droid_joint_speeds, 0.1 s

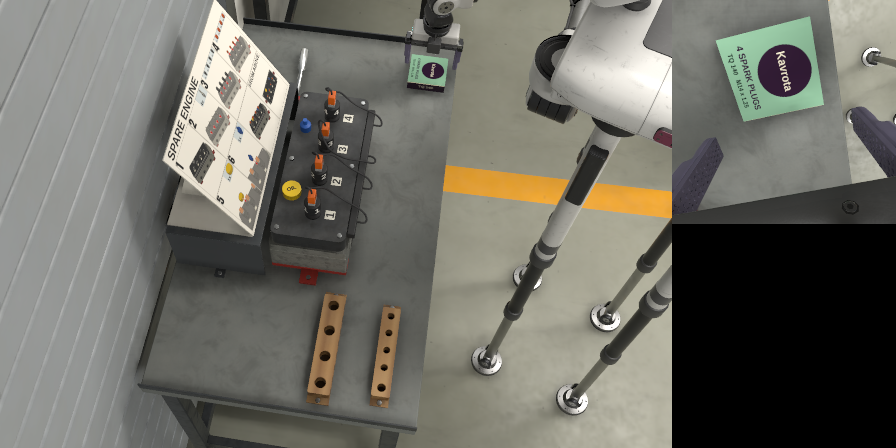R joints 89 90 -92 131 88 -89 113, 573 -145 107, 1 0 -100, -94 -33 -1, 110. Torso joints 640. Base. Camera 133 1148 1681, 24 -42 -87, -88 -48 0

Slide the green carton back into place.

[-0.09, 0.35, 0.46, 0.27, 0.57, -0.07, 0.38, 0.00, -0.027, 0.000, 0.000, 0.00]
